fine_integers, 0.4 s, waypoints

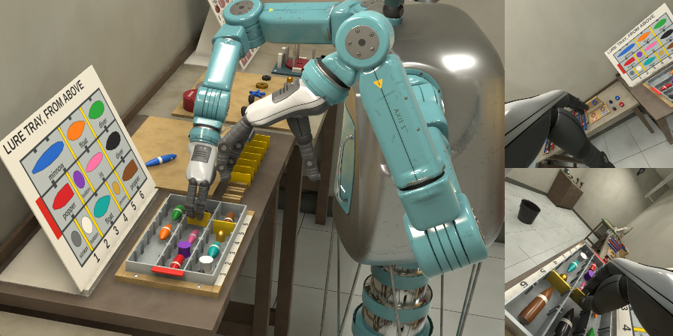R 427 5 49, 6 9 -99, 17 98 10, 0, tips 15 41 124, 21 53 125, 4 54 125. L 309 475 389, 0 0 -100, -100 0 0, 96, tips 15 12 123, 21 -106 124, 4 -106 125. Base. Camera 352 1483 900, -2 -89 -45, -100 -1 5
42723,543,4868,2746,30722,1494,0,1500,4064,12430,2069,5339,12515,379,5353,12516,30874,47529,38881,22193,-22234,35,9600,1513,1197,12310,2121,-10565,12424,412,-10619,12530,0,0,0

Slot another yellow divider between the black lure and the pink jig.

42723,543,3868,2746,30713,1491,0,1540,5099,12088,2019,4574,12222,412,4938,12329,30880,47435,38882,22201,-22222,14,9600,1513,1197,12310,2121,-10565,12424,411,-10619,12530,11,-19,2
